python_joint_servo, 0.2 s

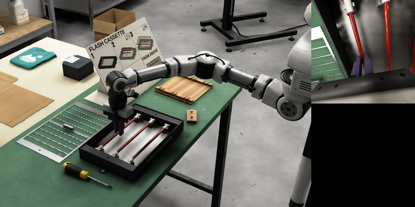R joints 1 99 -95 65 -80 90 -29, 785 339 34, 0 0 -100, -100 -6 0, 9. Torso joints 575. Base. Camera -103 1334 1020, 49 -68 -54, -81 -58 0
arm.servo_j([0.013, 1.732, -1.650, 1.139, -1.393, 1.565, -0.513])
arm.gripper.move(0.009)
torso.move(0.575)
base.move(0.000, 0.000, 0.000)

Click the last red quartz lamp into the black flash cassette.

arm.servo_j([0.012, 1.736, -1.648, 1.135, -1.388, 1.573, -0.516])
arm.gripper.move(0.000)
